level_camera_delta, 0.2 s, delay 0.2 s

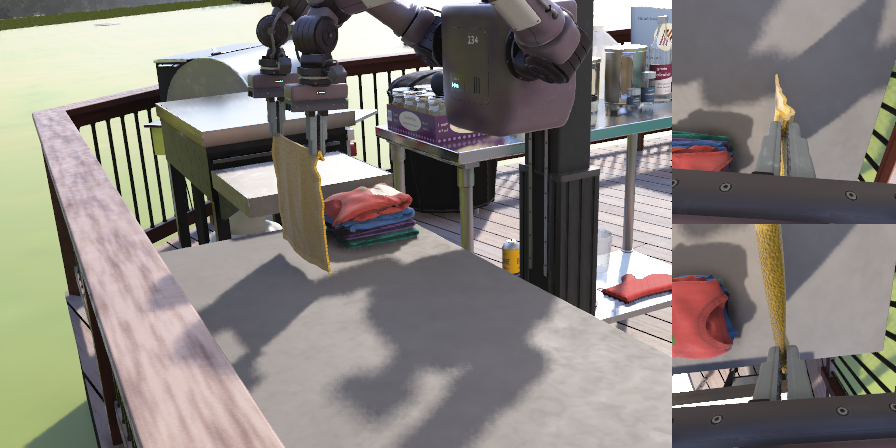R -149 298 1649, -6 100 -3, -92 -7 -39, 5. L -57 298 1432, -6 100 -3, -92 -7 -39, 5. Base. Camera 1375, -2 30 95, 100 7 0

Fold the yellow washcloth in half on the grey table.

R500500500500500500502 L500500500500500500502 B500500500
